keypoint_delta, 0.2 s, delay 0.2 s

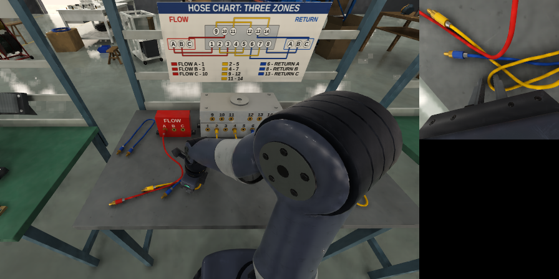R -71 568 335, -19 98 6, 33 1 94, 22. Base. Head 0 44. Camera 585, 0 69 72, 100 0 0

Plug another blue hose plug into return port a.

R500504499507499522492499481 B500500500 E499500
